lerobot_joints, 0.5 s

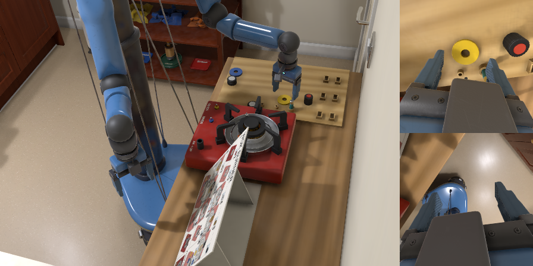R joints 40 11 103 0 -111 -20, 402 -487 146, 4 -3 -100, -34 -94 2, 94. L joints -2 15 82 0 -97 90, 528 199 57, 0 0 -100, 100 -4 0, 74. Torso joints 838. Base. Camera 1166 -1031 1259, -46 52 -71, 80 60 -8
{"right_j1.pos": 40.0, "right_j2.pos": 10.9, "right_j3.pos": 103.4, "right_j4.pos": -0.1, "right_j5.pos": -111.3, "right_j6.pos": -20.3, "right_grip.pos": 100, "left_j1.pos": -2.1, "left_j2.pos": 15.0, "left_j3.pos": 81.5, "left_j4.pos": 0.1, "left_j5.pos": -96.7, "left_j6.pos": 89.9, "left_grip.pos": 79, "t1.pos": 837.6, "forward.pos": 0.0, "left.pos": 0.0, "turn_left.pos": 0.0}

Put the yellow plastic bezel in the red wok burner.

{"right_j1.pos": 40.0, "right_j2.pos": 10.9, "right_j3.pos": 103.4, "right_j4.pos": -0.1, "right_j5.pos": -111.3, "right_j6.pos": -20.3, "right_grip.pos": 100, "left_j1.pos": -2.1, "left_j2.pos": 14.7, "left_j3.pos": 79.5, "left_j4.pos": 0.1, "left_j5.pos": -94.2, "left_j6.pos": 90.0, "left_grip.pos": 71, "t1.pos": 837.5, "forward.pos": 0.1, "left.pos": -0.1, "turn_left.pos": 0.0}
